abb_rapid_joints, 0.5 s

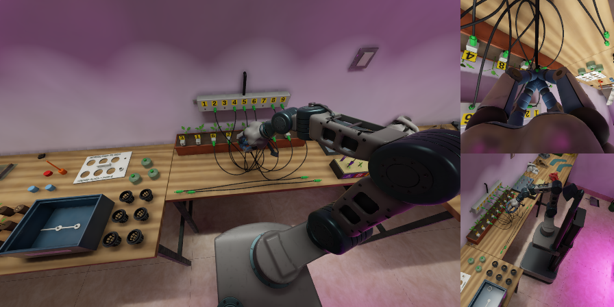R joints 78 -92 -4 122 -16 26 -56, 491 27 224, 48 38 -79, 2 90 44, 0, tips 0 -13 159, 14 0 159, 0 6 157, -10 0 158. Torso joints 536. Base. Head -8 50. Camera 16 152 724, 64 -9 -77, -14 -99 0
MoveAbsJ [77.5,-92.0,-4.3,122.2,-15.8,25.9,-56.2], vmax, fine, tool0;
g_MoveTo 0.0;
Set_thumb [0.0,-12.6,159.2];
Set_index [14.2,0.0,159.4];
Set_middle [0.0,6.1,156.7];
Set_ring [-10.1,0.0,157.6];
Set_torso [535.9];
Set_base [0.0,0.0,0.0];
Set_head [-8.1,49.9];

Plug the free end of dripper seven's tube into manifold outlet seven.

MoveAbsJ [75.6,-89.5,-7.2,116.5,-1.6,33.5,-45.7], vmax, fine, tool0;
g_MoveTo 0.3;
Set_thumb [0.0,15.6,141.4];
Set_index [-24.6,0.0,130.9];
Set_middle [0.0,-25.5,131.3];
Set_ring [23.9,0.0,131.8];
Set_base [-0.1,0.0,0.0];
